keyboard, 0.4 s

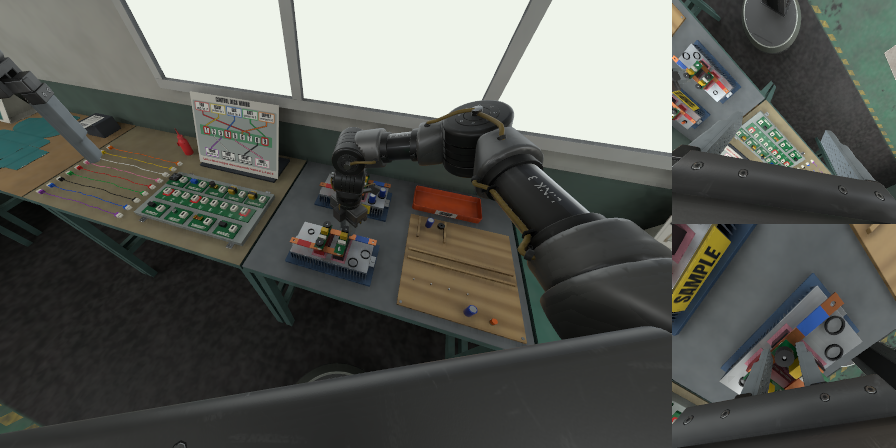R 36 591 442, 0 100 0, 65 0 -76, 34. L -366 171 227, 0 100 0, -94 0 -35, 110. Base. Camera 1533, 0 79 61, 100 0 0

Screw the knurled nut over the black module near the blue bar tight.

R> a3 w2 q51 x4
